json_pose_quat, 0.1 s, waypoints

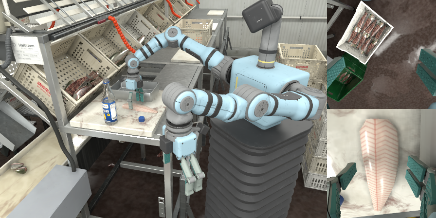R 363 -523 64, 0 -1 -100, -82 -58 0, 89. L 552 212 214, 0 0 -100, 0 100 0, 120. Camera 838 664 708, -42 -77 -48, -87 49 -3
{"right": {"position": [0.363, -0.523, 0.064], "rotation": [0.002, 0.888, -0.459, 0.002], "gripper": 0.089}, "left": {"position": [0.552, 0.212, 0.214], "rotation": [0.000, 0.000, 1.000, 0.000], "gripper": 0.120}}

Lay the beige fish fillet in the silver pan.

{"right": {"position": [0.363, -0.523, 0.046], "rotation": [0.002, 0.888, -0.459, 0.004]}, "left": {"position": [0.551, 0.212, 0.214]}}
